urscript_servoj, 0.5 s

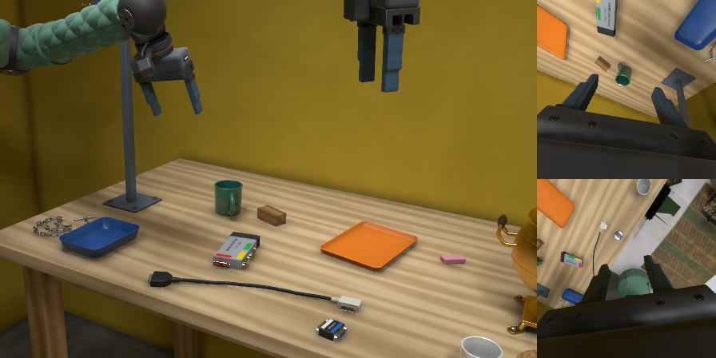R joints 93 26 -88 89 90 -88 53, 853 -7 445, 8 6 -99, 17 -99 -4, 54. L joints 23 65 -26 133 50 -105 -71, 586 425 311, 28 25 -93, -88 46 -15, 84. Torso joints 823. Camera 590 -733 553, 16 93 -32, 99 -15 4
servoj([1.6176, 0.4584, -1.5293, 1.5463, 1.5639, -1.5393, 0.9238]) # right
rq_move(131) # right
servoj([0.4072, 1.1389, -0.4489, 2.3271, 0.8704, -1.8314, -1.2368]) # left
rq_move(60) # left
set_torso([0.823])

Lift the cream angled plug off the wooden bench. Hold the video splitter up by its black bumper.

servoj([1.4792, 0.4323, -1.5670, 1.5569, 1.3783, -1.2617, 0.7089]) # right
servoj([0.4355, 0.9643, -0.5039, 2.0587, 1.0587, -1.7374, -1.3162]) # left
set_torso([0.822])
